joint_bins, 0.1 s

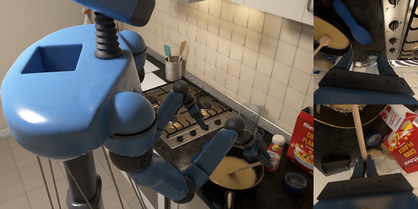R joints -38 27 91 -33 -88 68, 617 54 189, 66 -17 -73, 50 82 27, 12. L joints 38 -2 134 20 -107 -30, 415 386 167, 49 -2 -87, 4 100 0, 70. Torso joints 789. Base. Camera 108 -810 1066, 6 84 -55, 100 -8 -2

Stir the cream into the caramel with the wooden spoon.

128 128 128 128 128 128 0 128 128 128 128 128 128 190 128 128 128 128
